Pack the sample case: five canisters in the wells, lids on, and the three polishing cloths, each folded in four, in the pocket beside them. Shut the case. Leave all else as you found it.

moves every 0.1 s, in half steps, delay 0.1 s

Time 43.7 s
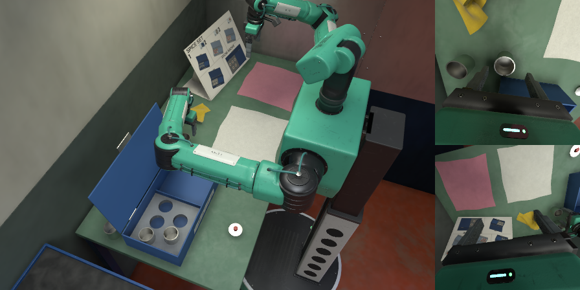C551 R536719558499600500463500407110e615704590 L462790503501600500593499463080e464711414

L497550497
L500542497
L502536499
L502524499
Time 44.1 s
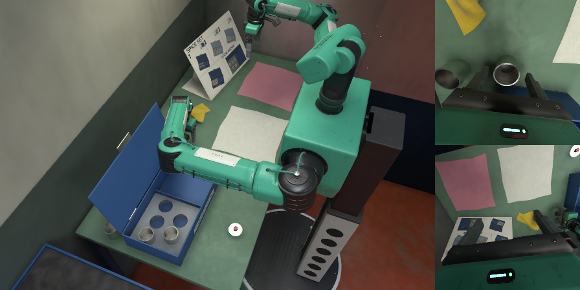C551 R536719558499600500463500407110e615704590 L460803503500600500593500463080e466717415

L503514497
L500504497
hold
hold
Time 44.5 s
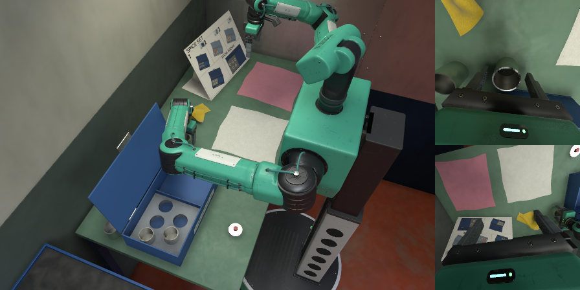C551 R536719558499600500463500407110e615704590 L460806504500600500593500463080e467720416

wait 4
L499498496
hold
hold
hold
L503498497500500500493
hold
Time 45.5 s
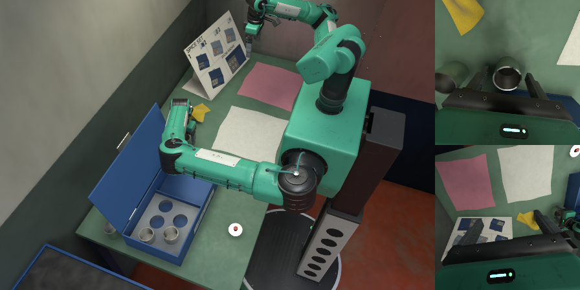C551 R536719558499600500463500407110e615704590 L460806503500600500593500463080e467720416

L502496499500500500493
L500496497500500500493
L500498497500500500493
L500498497500500500493
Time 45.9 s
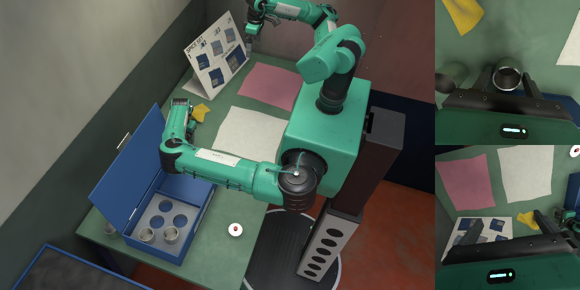C551 R536719558499600500463500407110e615704590 L460805503500600500593500463066e467720416

L503498497500500500493
L503498497501500502493
L500498497501500502493
hold
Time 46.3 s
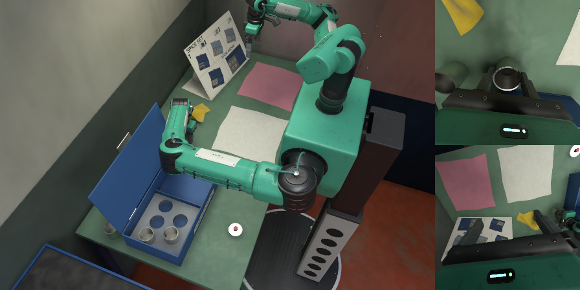C551 R536719558499600500463500407110e615704590 L460805503500600500593500463055e467720416

hold
L503498497500500500493
L503498497500500500504
hold
L500498497
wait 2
L505486496
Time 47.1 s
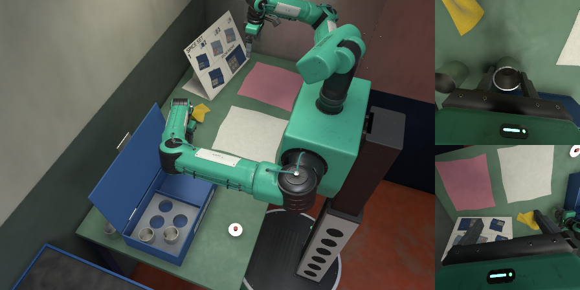C551 R536719558499600500463500407110e615704590 L460805503500600500593500463055e467720416

L506470495
L512446493
L518428491
L520414489
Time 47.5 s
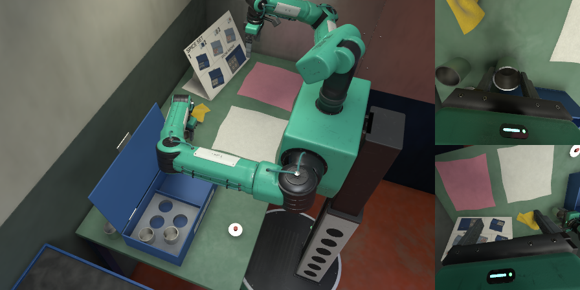C551 R536719558499600500463500407110e615704590 L462797503499600500593501463055e465716414

L520412489
L520418484
L519430472
Re496502501 L512450452e486464460
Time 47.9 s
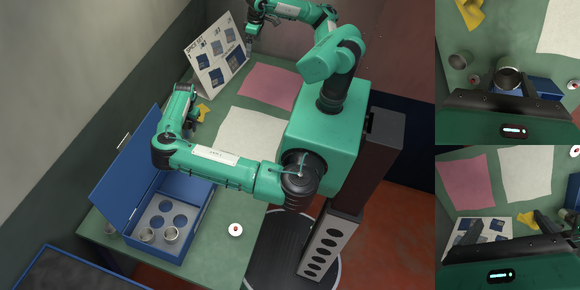C551 R536719558499600500463500407110e615704590 L466780500499600500593501463055e462705410

L508468430
L505486417
L503494411
L498496409
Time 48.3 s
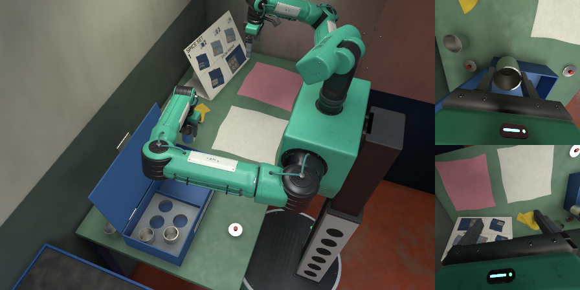C551 R536719558499600500463500407110e615704590 L468774485499600500593501463055e459699397

L491496412
L481498413499500498500
L474500413
L468500413
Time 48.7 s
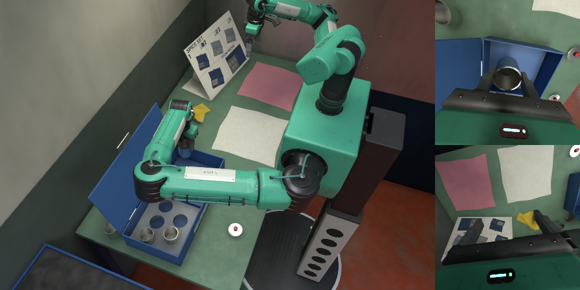C551 R536719558499600500463500407110e615704590 L465774466500600500593500463055e456697378

L467500414e505494424
L468500415e508496421
L468498415e512500419
Re493504501 L468498415e515498423
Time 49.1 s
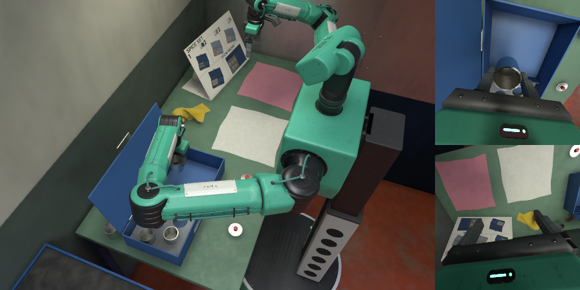C551 R536719558499600500463500407110e615704590 L458774450500600500593500463055e457697360

L468500413e519496425
L467500414
L467498414
L468500415
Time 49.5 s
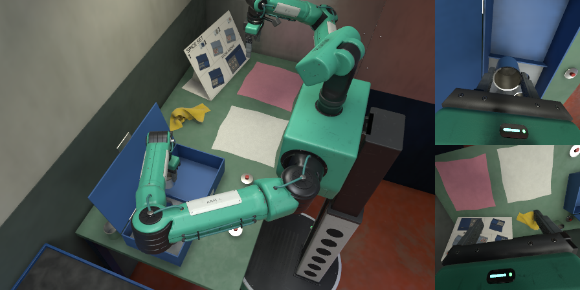C551 R536719558499600500463500407110e615705590 L451774432500600500593500463055e461696342

L468500415
L469500417
L469502420e528500449
L474512433
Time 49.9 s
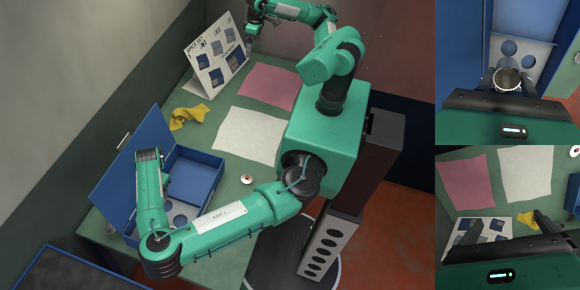C551 R536719558499600500463500407110e615705590 L443774413500600500593500463055e468697327

L482522453
L493536475
L498542491
L502534499
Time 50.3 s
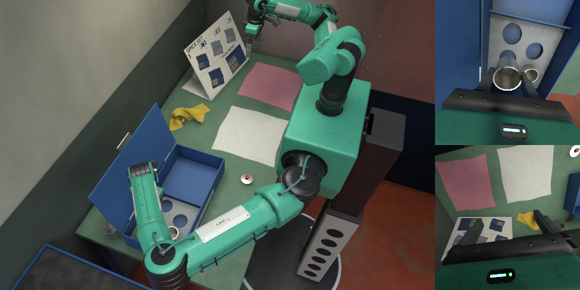C551 R536719558499600500463500407110e615704590 L439781403500600500593500463055e472699320

L502522499
hold
L502500499
hold
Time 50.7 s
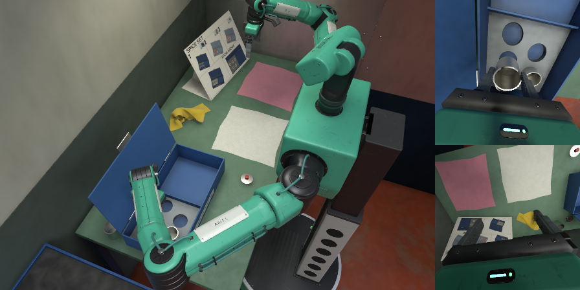C551 R536719558499600500463500407110e615704590 L439785403500600500593500463055e472701320

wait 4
L503498500
hold
hold
hold
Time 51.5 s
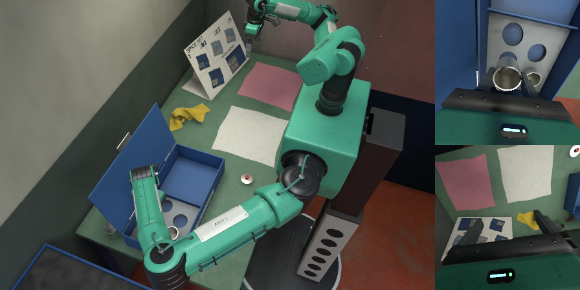C551 R536719558499600500463500407110e615704590 L439785403500600500593500463055e471702321

L502504499
L503510497
L503516497
L503522497
L503526497
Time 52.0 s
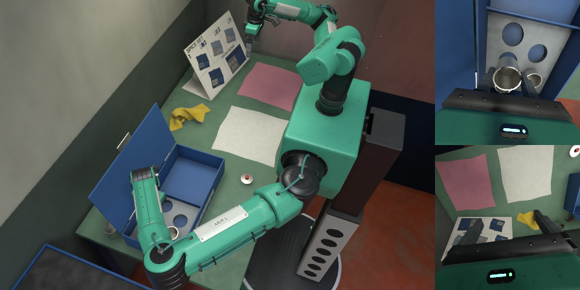C551 R536719558499600500463500407110e615704590 L439788403500600500593500463055e471702321

L503526497
L502524496
L502524496
L502518499e495504509
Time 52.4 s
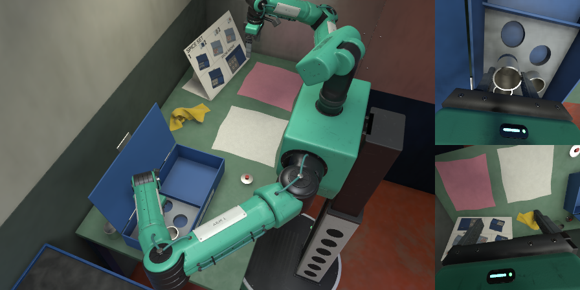C551 R536719558499600500463500407110e615704590 L439794402500600500593500463055e471705322

L503512500e495502509
Le497500505
L503500497
hold
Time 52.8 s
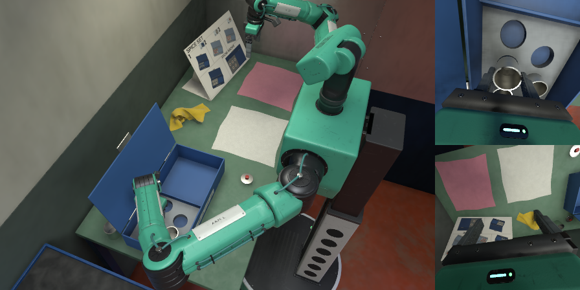C551 R536719558499600500463500407110e615704590 L439797402500600500593500463055e470706323

hold
L502502499
L502506499
L502512499
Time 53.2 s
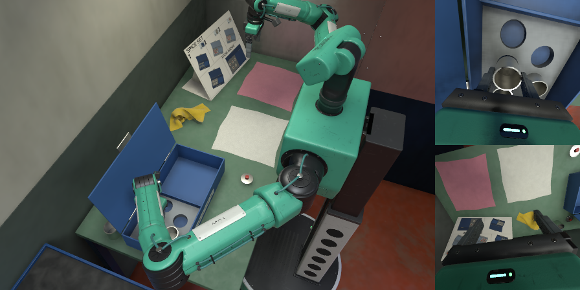C551 R536719558499600500463500407110e615704590 L439797402500600500593500463055e470706323

L502514499
L502516499
L502516499
L502516499
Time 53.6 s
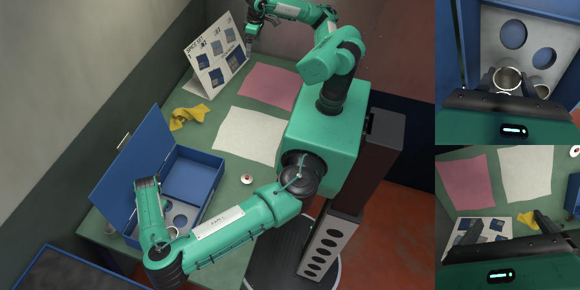C551 R536719558499600500463500407110e615704590 L439800402500600500593500463055e470707323

L502514499
L502512499
L502508499
hold
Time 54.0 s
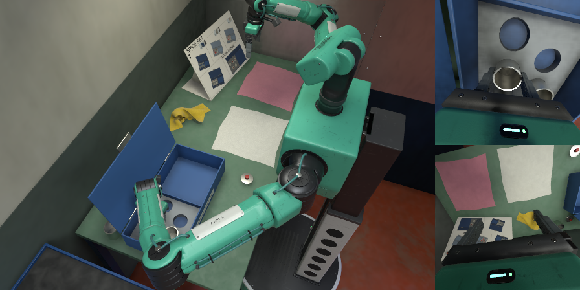C551 R536719558499600500463500407110e615704590 L439804402500600500593500463055e470709324

hold
hold
L503502497500500500517
hold
hold
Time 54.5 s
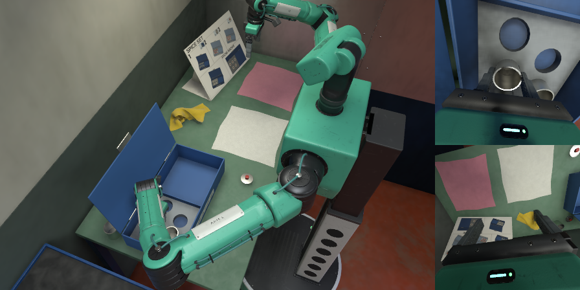C551 R536719558499600500463500407110e615704590 L439804402500600500593500463058e470709324

hold
L502498499
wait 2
R492504496500504500472 L502490499
R481512495500508500500 L502478499
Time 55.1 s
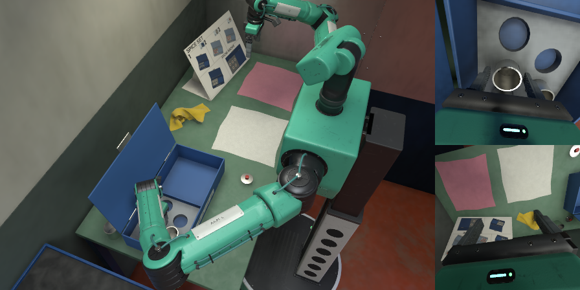C551 R536719558499600500463500407110e615704590 L439805402500600500593500463072e470709324

R462522492500514500500 L500460500
R447532489500520500500 L500444500500500500493
R432540486500524500500e438506503 L500430497e506468488
R423548485500528500500e434502501 L502420496500500500493e506466485
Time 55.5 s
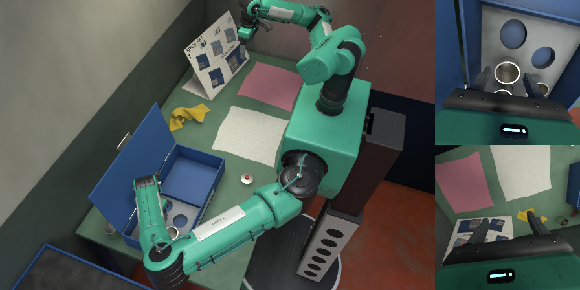C551 R530722557500600500456500410082e607706590 L439798402500600500593500463072e470706322

R421548484501530502500e426508498 L501418489e511468481
R418548484501530502500e423518493 L501422479502500499493e516472479
R418548484501530502500 L501430466
R418548484501530502500 L501436453
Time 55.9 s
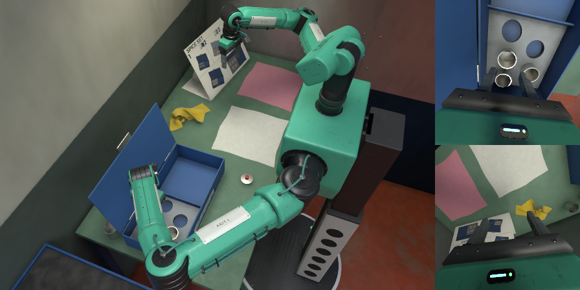C551 R510734554500600500435500424082e592708590 L439779400500600500593500463051e474699317

R419550483501530502500 L502440445
R418548484501530502500 L502442439
R418550484501532502500 L501442435
R416550485501532502500 L501442435
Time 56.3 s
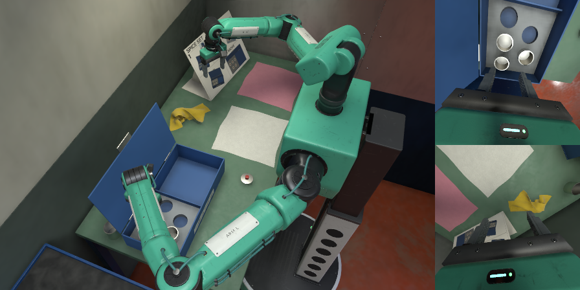C551 R492746550501600500420500440082e576713586 L439766389500600501593500463051e482696307

R417550487501530502500 L503442436
R417548487500530503500 L501442438
R419548486500530503500 L501444438
R419550486501530502500 L502444439
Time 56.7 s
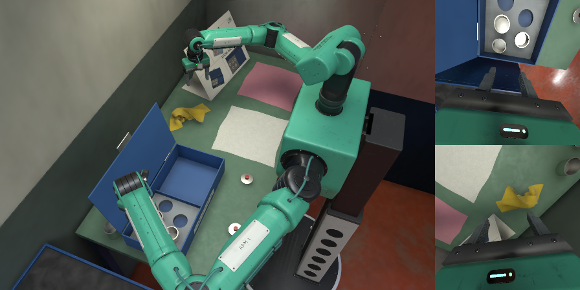C551 R474757547501600500408501461082e560719580 L439754374500600501593500463051e492695297

R419550486501530502500 L503450446
R418548484501530502500 L501456453
R428544481501526502500 L501470469
R436540475500520503500 L502480480
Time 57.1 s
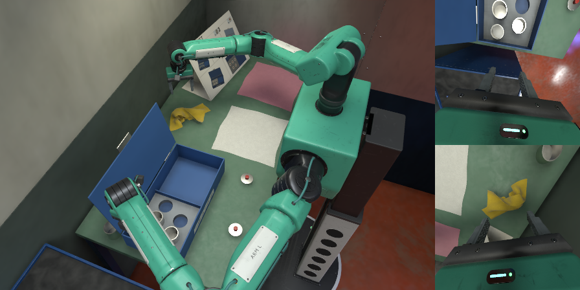C551 R455768543501600500402501483082e545723570 L439743362500600501593500463051e500696292

R450534466500512503500 L504490492
R459528459501508502500
R468524451
R470522447
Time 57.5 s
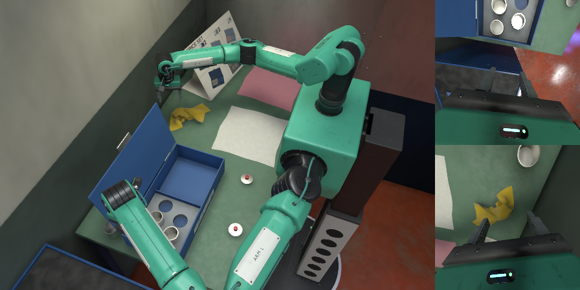C551 R443776535501600500400501494082e534726560 L439741359500600501593500463051e501696291

R473522447
R475522446
R475522446
R473522447
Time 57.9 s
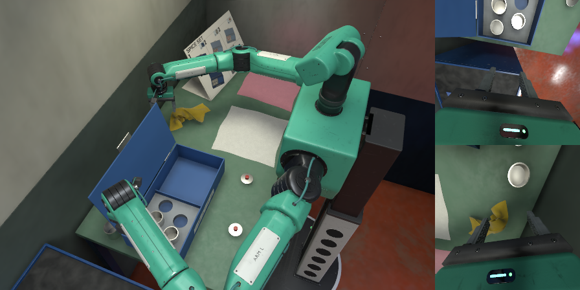C551 R437782524501600500400501494082e527728551 L439741359500600500593500463051e501696291

R478520454
R481516461
R487510474500500503500
R493504485
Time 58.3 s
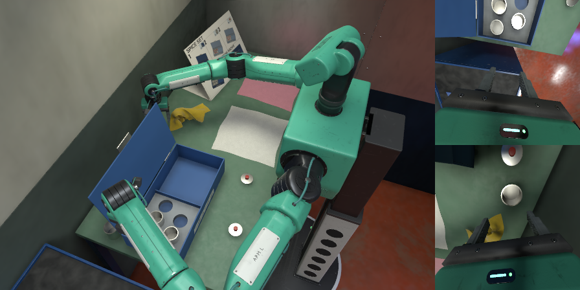C551 R431786513501600500400501494082e521729542 L439741359500600500593500463051e501696291

R499500493
hold
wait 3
L504496502
R506496501 L505496503
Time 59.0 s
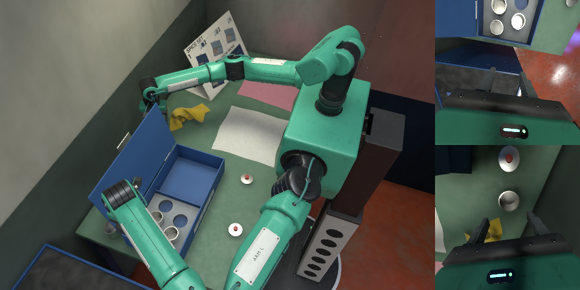C551 R430787511500600500400500494082e520729540 L439741359500600500593500463051e501696291

hold
hold
hold
R502502499
R499508493
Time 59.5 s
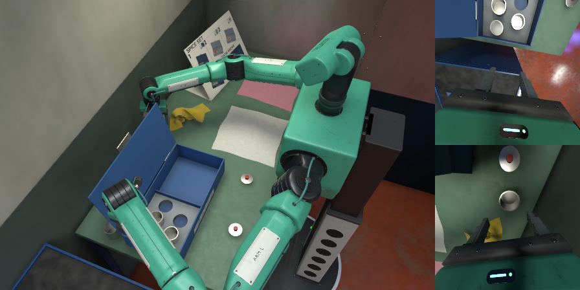C551 R430787511500600500400500494082e520729540 L439741360500600500593500463051e501696291

R497518487
R495526481
R495532481
R495534484
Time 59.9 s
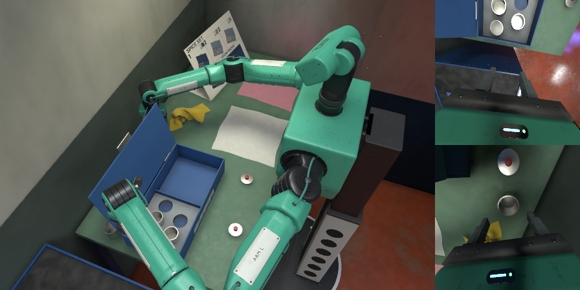C551 R429791508500600500400500494082e518731537 L439741360500600500593500463051e501696291

R498538491
R502540496
R503540500
R503534500
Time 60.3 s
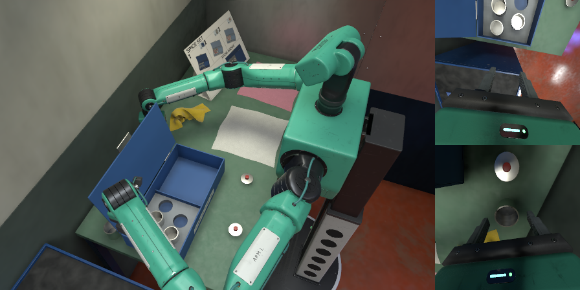C551 R428800505500600500400500494082e517734533 L439741360500600500593500463051e501696291

R504526499
R503516500 L503498500
hold
R504500502
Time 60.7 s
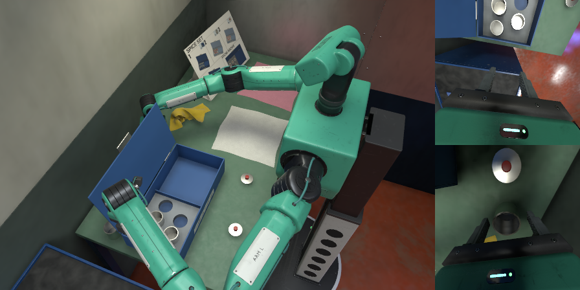C551 R428806505500600500400500494082e517737531 L439741360500600500593500463051e501696291

hold
hold
R503498500500500500493
hold
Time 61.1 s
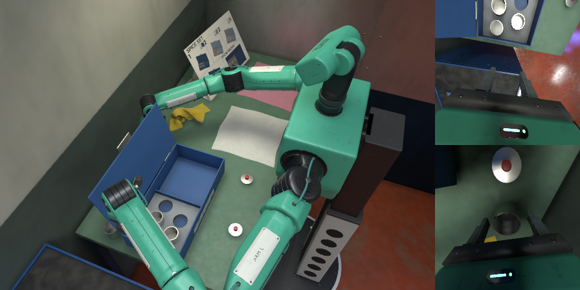C551 R428806505500600500400500494082e518737531 L439741360500600500593500463051e501696291

hold
R504496502500500500493
hold
R503498500500500500493
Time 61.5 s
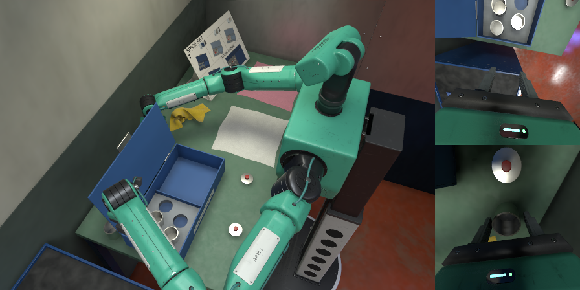C551 R428806505500600500400500494068e517737531 L439741360500600500593500463051e501696291

R503498500
R503498500500500500493
hold
R504498502500500500493
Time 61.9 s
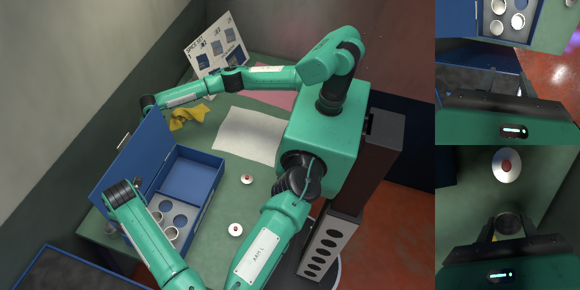C551 R428806505501600500400501494055e517737530 L439741360500600500593500463051e501696291

hold
hold
R503498500
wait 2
R504488502
R503476503
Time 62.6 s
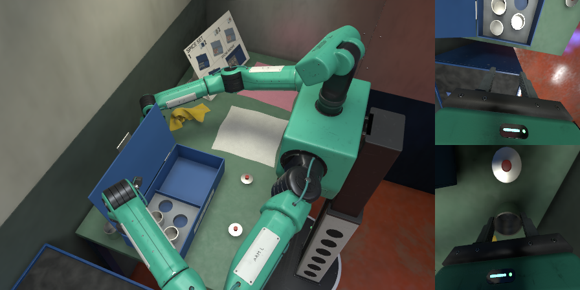C551 R428806505501600500400501494055e517737530 L439741360500600500593500463051e501696291

R504460505
R505446506
R508436509
R509434511
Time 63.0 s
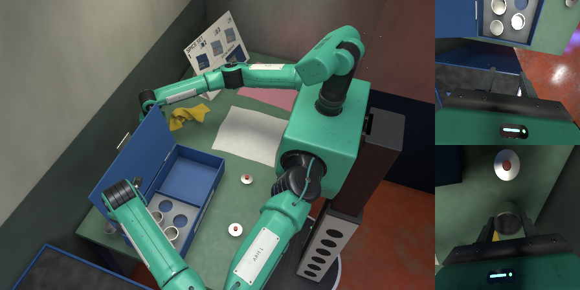C551 R428799506500600500400500494055e518734534 L439741360500600500593500463051e501696291

R512442518
R518450529
R525462547
R532472559
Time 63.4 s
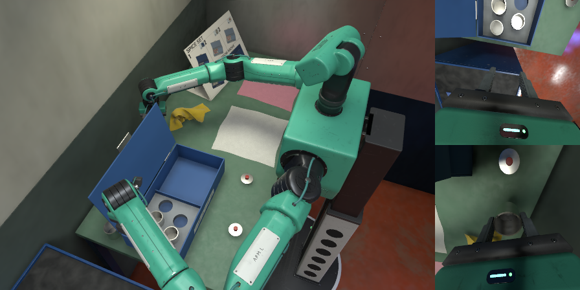C551 R430786510500600500400500494055e519728540 L439741360500600501593500463051e501696291

R537478565e532502546
R537480565
R539482564
R540480560
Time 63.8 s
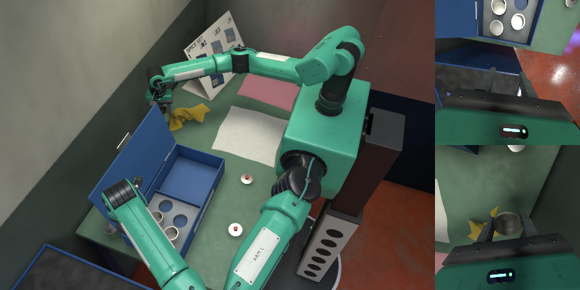C551 R436782522500600500400500494055e527728551 L439741360500600500593500463051e501697291

R551482538
R563484514
R577486487
R583488466
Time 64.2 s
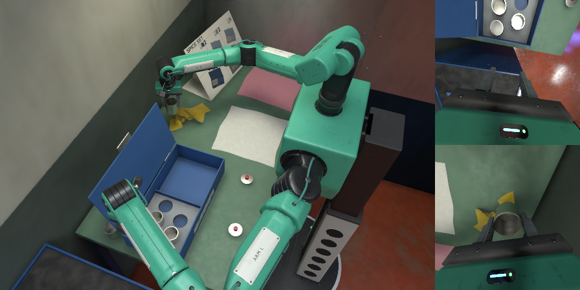C551 R445778532500600500400500494055e537727562 L439741360500600500593500463051e501697291

R589488454
R590488453
R590488453
R586488454
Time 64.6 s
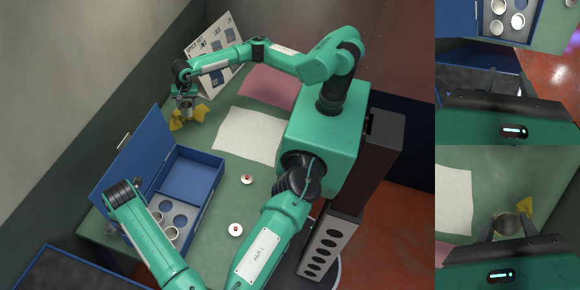C551 R466775524500600501400500494055e547729570 L439741360500600501593500463051e501697291

R575490447499504498500
R555492438499510498500
R524494424499516498500
R499496413499522498500
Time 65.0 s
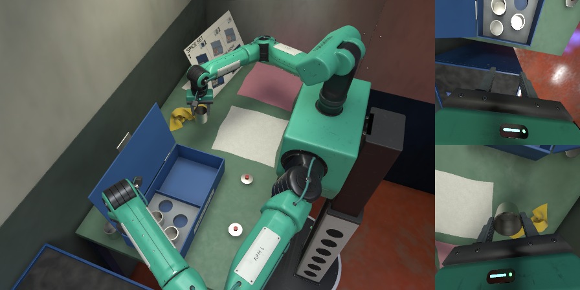C551 R481773512500600500400500498055e552730572 L439741360500600500593500463051e501697291

R483498409500526500500
R478498405500528500500
R478498405500530500500e430492441
R478498405500528503500e434486440 Le495492504
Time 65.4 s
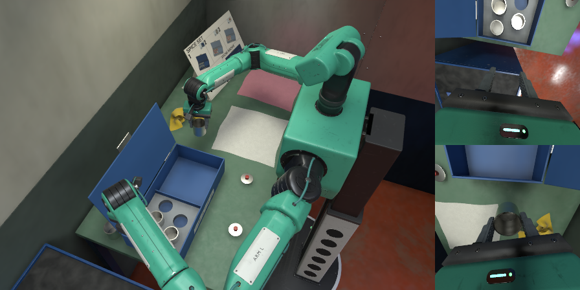C551 R478773492501600500401501516055e539733562 L439741360500600500593500463051e501696291

R473498409500524503500
R471498410498520501500
R466500410500512500500
R460500412
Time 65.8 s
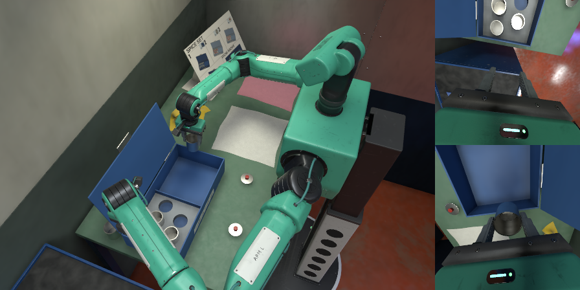C551 R472773472501600500406501535055e526732547 L439741360500600500593500463051e501696291

R458500413
R458498413500500503500
R458498413
R458500416
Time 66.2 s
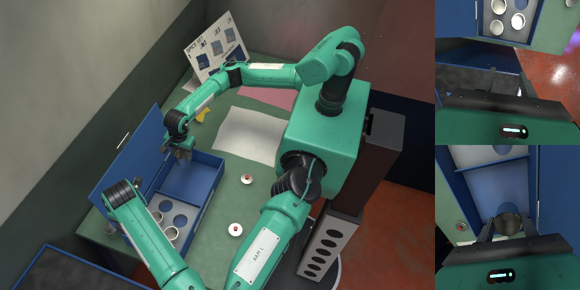C551 R463774452501600500407501536055e514731529 L439741360500600500593500463051e501696291

R456500417
R457500414
R458500416
R462504420e487494400
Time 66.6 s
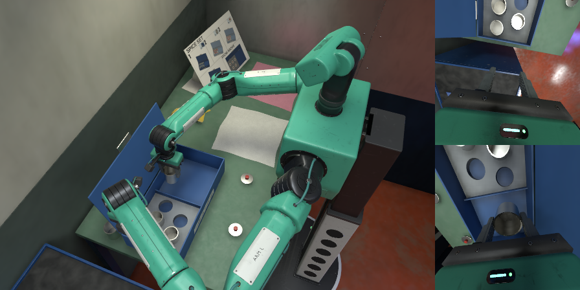C551 R453774433501600501407501536055e507728509 L439741360500600500593500463051e501696291

R471514441
R480526459
R491536482
R500542497
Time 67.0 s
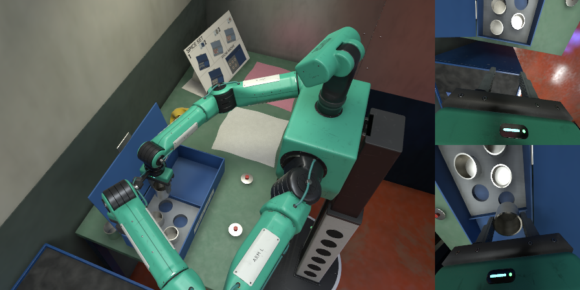C551 R446778419501600501407501536055e505727491 L439741359500600501593500463051e501696291

R503532503498500501500
R503520503
hold
hold
